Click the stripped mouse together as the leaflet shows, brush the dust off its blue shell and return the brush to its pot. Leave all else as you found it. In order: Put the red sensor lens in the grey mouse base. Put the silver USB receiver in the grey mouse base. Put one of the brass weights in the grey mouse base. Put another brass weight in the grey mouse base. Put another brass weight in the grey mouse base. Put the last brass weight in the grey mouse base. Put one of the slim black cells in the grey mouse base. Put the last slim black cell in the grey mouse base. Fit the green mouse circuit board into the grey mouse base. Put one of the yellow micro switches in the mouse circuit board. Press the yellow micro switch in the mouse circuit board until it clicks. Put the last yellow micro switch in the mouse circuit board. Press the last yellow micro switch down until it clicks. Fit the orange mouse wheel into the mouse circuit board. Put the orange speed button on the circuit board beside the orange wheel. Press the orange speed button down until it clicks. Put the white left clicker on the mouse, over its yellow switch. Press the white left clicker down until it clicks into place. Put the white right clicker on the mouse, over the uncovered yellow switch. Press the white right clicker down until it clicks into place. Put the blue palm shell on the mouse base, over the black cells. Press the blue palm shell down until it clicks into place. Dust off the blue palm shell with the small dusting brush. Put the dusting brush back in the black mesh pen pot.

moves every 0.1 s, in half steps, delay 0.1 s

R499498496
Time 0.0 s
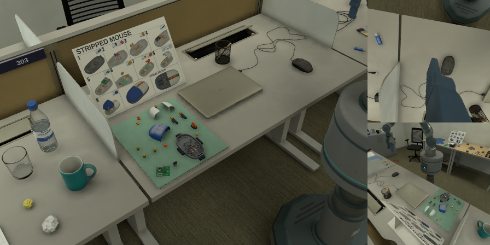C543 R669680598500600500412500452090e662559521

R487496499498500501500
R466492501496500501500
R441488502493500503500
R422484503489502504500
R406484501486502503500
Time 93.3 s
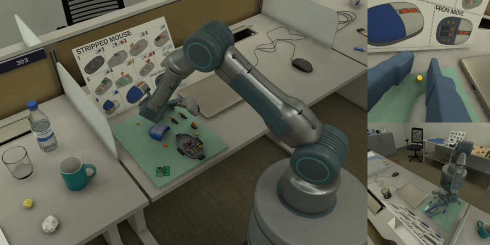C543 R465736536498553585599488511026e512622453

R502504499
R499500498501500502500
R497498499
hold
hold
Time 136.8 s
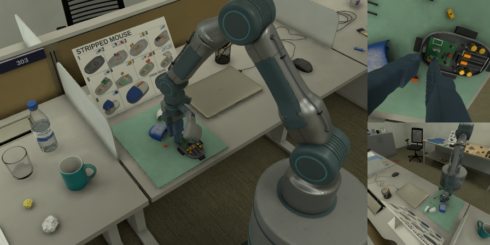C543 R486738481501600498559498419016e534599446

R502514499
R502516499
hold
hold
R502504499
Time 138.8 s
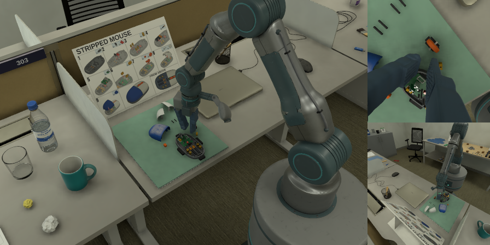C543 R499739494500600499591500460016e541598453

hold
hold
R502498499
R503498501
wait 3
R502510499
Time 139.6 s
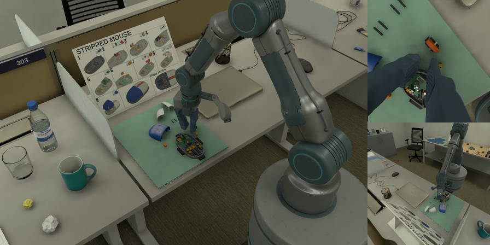C543 R499738494500600500591500459016e541598453

R502520499
R506516498
R511504496
R522498489
R531498486
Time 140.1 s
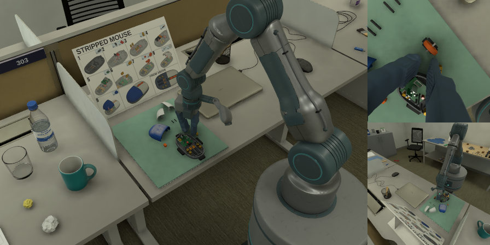C543 R501742494500600500591500459016e540599454

R535498484
R533496487
R520498492
hold
hold
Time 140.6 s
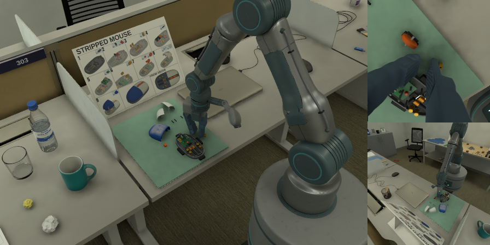C543 R508742491500600500591500459016e543597453

hold
R500494500
R498488501
R500474500499504498500
R503460497495512493511
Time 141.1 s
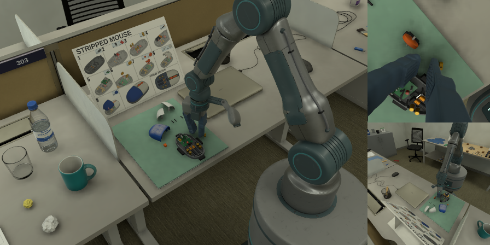C543 R507740491500600500591499459016e543597453

R507456495491526482500
R512460493486538471500
R515468494486546460500
R517478493490550454500
R516490491497552449500
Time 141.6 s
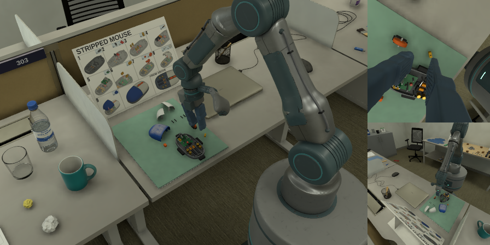C543 R509731490521597487572475435027e542597452

R518498491503552447500
R519504493511548446500
R519506493516544444500
R517510493521542444500
R516512496525538445500
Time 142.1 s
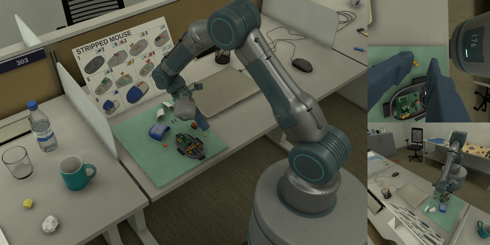C543 R513731488556579475519458411027e529610459

R516512496526532451500
R513510495524524458500
R511506496520516468500
R507504497515510479500
R504500500509506490500
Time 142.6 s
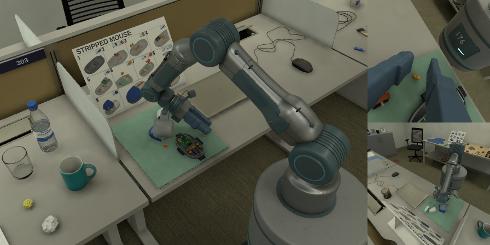C543 R516734487577558473483477404027e517625464

hold
hold
hold
R502512499500500500491
R502524499500502500500
R502524499
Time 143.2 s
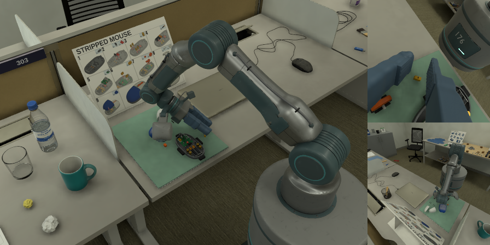C543 R516735487578557473481480404027e516628464

R504514500
R505504502
R503500503
hold
R503500501
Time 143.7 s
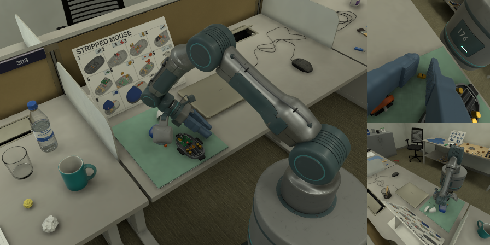C543 R517739488578556472480480404018e515631466

R502500499500500500493
R502500499
hold
hold
R502498499498500501497
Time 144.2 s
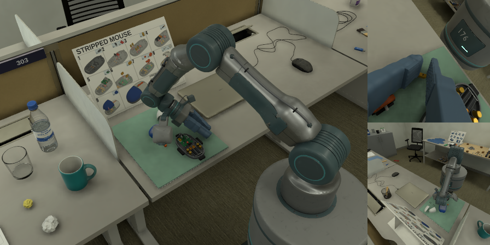C543 R517739488578556472480480404012e515631466

hold
R502498499500500500500
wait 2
R504494499
R502488499501498502500
R496480500500490504500
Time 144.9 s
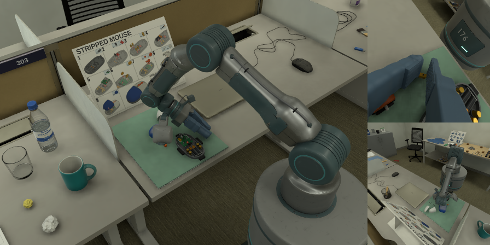C543 R517739488578556472480480404011e515631466

R487476501499482509500
R478474500499470513500
R472474500497460519500
R465474499495452521500
R463476500495446521500
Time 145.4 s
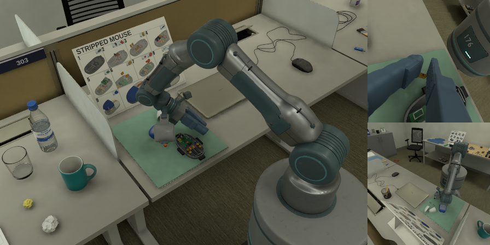C543 R511733488575565490507477403011e516620455

R461480500495442519500
R461488500492444518500
R466502501493452516500
R474518500496462512500
R487528499498478507500
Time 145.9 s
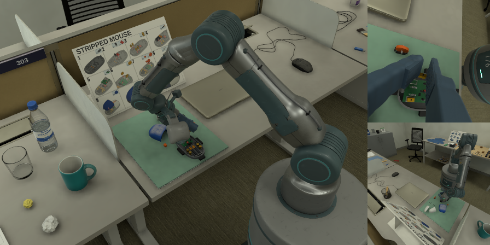C543 R502731488563576518552477417011e518611445

R497530499
R503518501498500501500
hold
R502498499
hold
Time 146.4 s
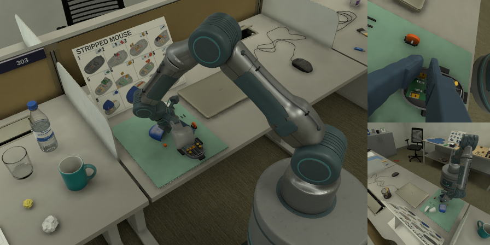C543 R500737488558578523560478423011e516612445

hold
R504500499
hold
R504502499
R502504499
R502502499501500497500
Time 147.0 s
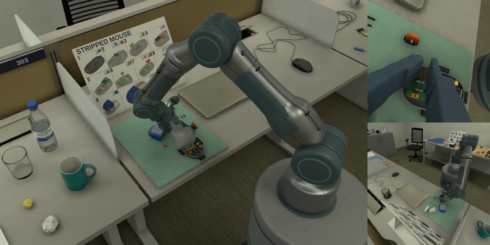C543 R500737488558578523560478423011e516613445

hold
hold
hold
R502500499499502503504
hold
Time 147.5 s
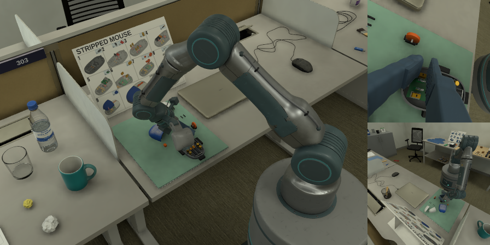C543 R500738488559577523560478423011e515614445

R502498499500500500500
hold
hold
hold
hold
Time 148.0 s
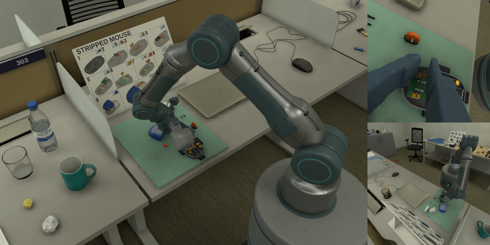C543 R500738488559577523559478423016e515614445

R504492499
R504484499497500503500
R502472499492502507500
R499468498483504517500
R497474497473508530500
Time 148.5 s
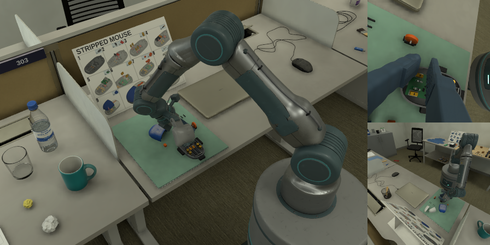C543 R500734488556580520560477423016e518611445

R497482499470510544500
R492488501473510556500
R490494502481512559500
R490502502490512556500
R493514503497510542500
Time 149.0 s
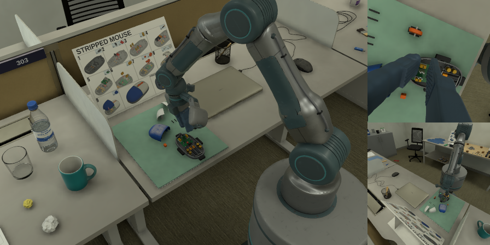C543 R497731488517599498561488422016e535599448

R497526503501506525500
R499528503
R502522499
R501514497
R503512497
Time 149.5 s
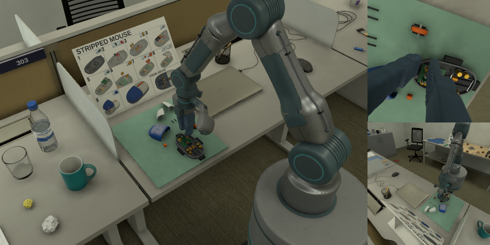C543 R497737489501600498560498420016e540597450

R501512497
R501514497
R503514497
hold
hold
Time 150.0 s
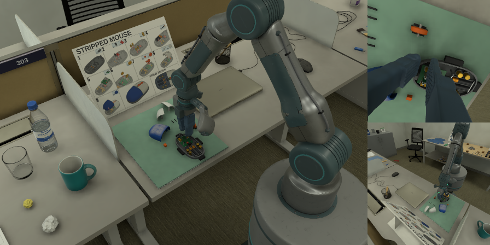C543 R497738489500600498560498420016e539598451

R502504499
R502490499
R502472499500502500500
R504456499499508498509
R507460502494524490500
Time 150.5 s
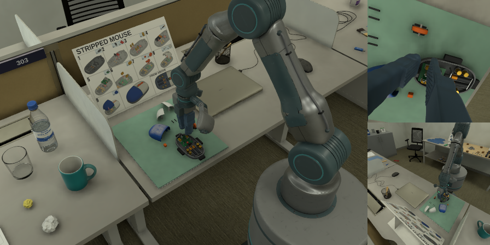C543 R496735489501600497559497419016e540597450

R509472505486540482500
R510484509483554474500
R513488510484558470500
R512490508485560467500
R512492508487558467500
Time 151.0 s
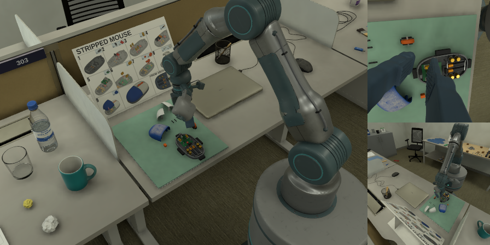C543 R499729491517597481518478404025e538600453

R512494508489558466500
R512496508490556463500
R512500508491554461500
R510504509494552457500
R511508511495550455500
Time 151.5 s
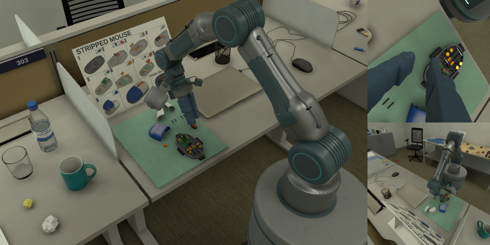C543 R501728493532585458460473413025e532612465

R512508508494548453500
R512510508495544455500
R509508507499536460500
R506506504498526468500
R505504502500516478500
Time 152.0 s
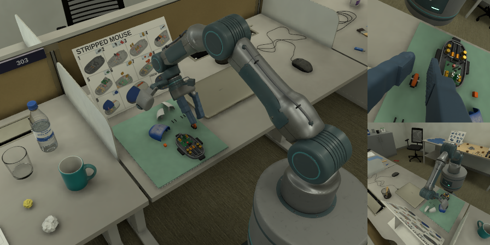C543 R503731496543567439421495439025e526631477

R504502500500508489500
hold
hold
R504502500
R507506502500500500500
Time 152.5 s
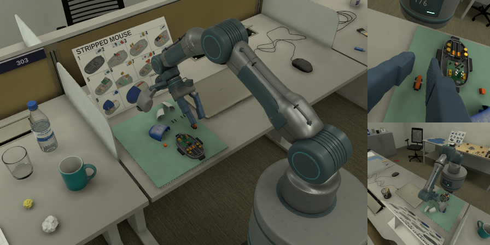C543 R504732496544564438419499442025e525633478

R505516502
R503522501
R502522499
R504514499
R504506500
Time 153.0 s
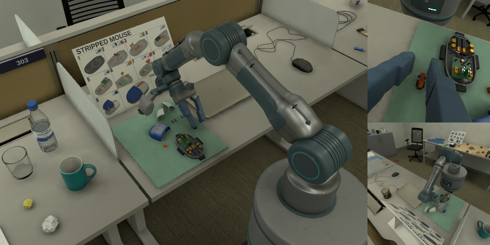C543 R504737497544564437419499442025e525636479

R505500502
hold
hold
R501498497500500500482
hold
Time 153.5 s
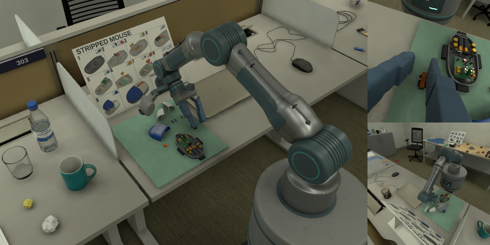C543 R505737497544564437419499442025e525636480

hold
hold
hold
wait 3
R502492499
R502486499
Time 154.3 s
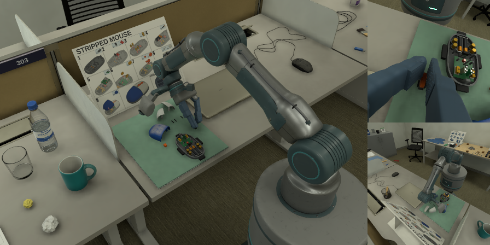C543 R505737497544564437419499442006e525637480

R501476497
R496466491
R487462473499502503500
R476462451499504503500
R466464436497504503500
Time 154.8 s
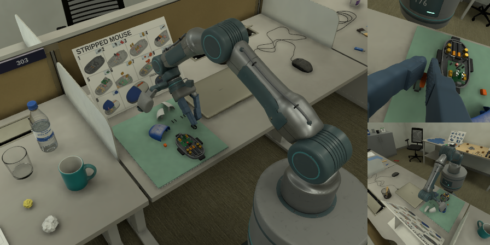C543 R504731495544564437418499442006e525632477

R461472429497506503500
R467494440
R479516457498504501500
R489528477
R499528492
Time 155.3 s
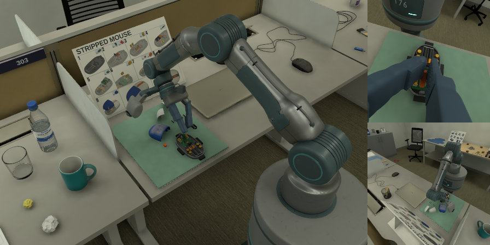C543 R495728480540564435416497445006e522626470

R502516499
hold
hold
hold
R502500499
R502502499500502500500
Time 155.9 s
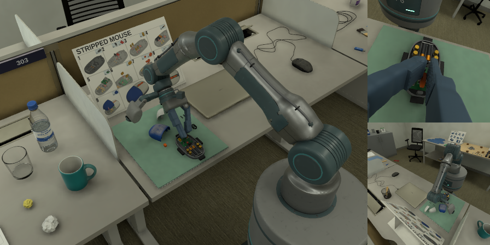C543 R494732479540564434416496446006e521629471

R502506499
R502506499
R502504499
hold
hold
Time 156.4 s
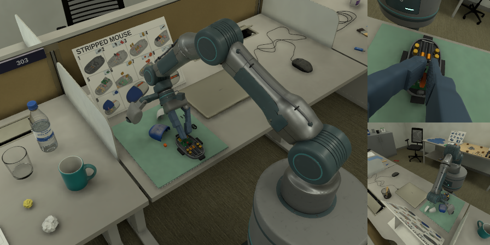C543 R494734479539564434416496447006e521630471

R502498499500500500508
hold
hold
hold
R502496499
R501494497
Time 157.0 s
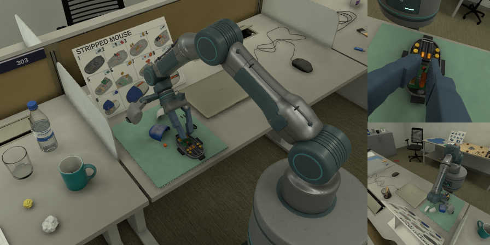C543 R494734479539564434416496447014e521630471

R501488497
R501472497
R502454499502494499509
R500434500507480491500
R499418503515464483500
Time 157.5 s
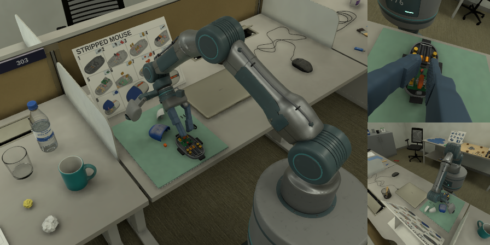C543 R494729479540564434416497445014e521627470

R497408503519450477500
R496406506520442475500
R496430506518438474500
R494456507516436474500
R494476507514434475500
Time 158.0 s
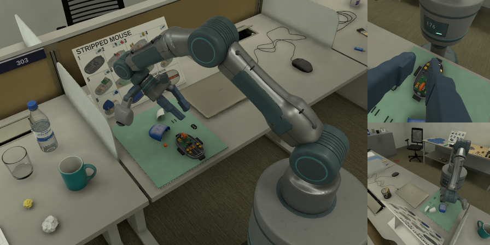C543 R493708480573561470449520417023e515620454

R492484507513432478500
R490490508509432479500
R488492509507432480500
R488498509506430478500
R488504507505430479500
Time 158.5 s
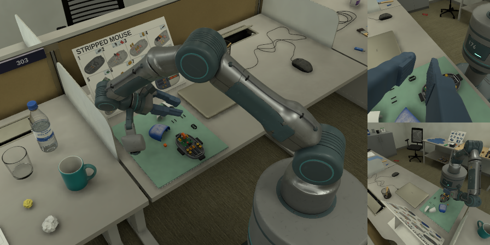C543 R490704482586544525510533406023e507619438

R485516506501432480500
R483526507500434483500
R483532505497434482500
R482534503497434482500
R481536501494434481500
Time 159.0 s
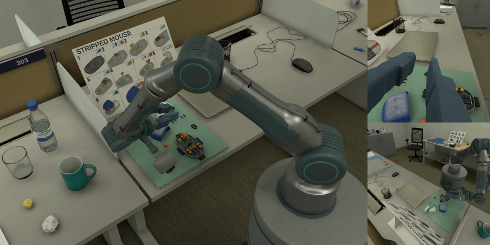C543 R486709484561530573568527432023e506616425

R483536500492434480500
R483536500492434480500
R481536501492434480500
R480538499490434480500
R481540497489436478500
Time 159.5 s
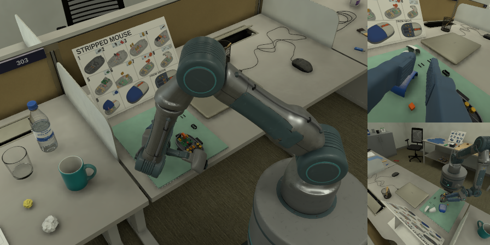C543 R481719485514527595598508483023e507613418

R481540495489436477500
R480540493489436477500
R483538494489440478500
R486534493491448482500
R491522495493462488500
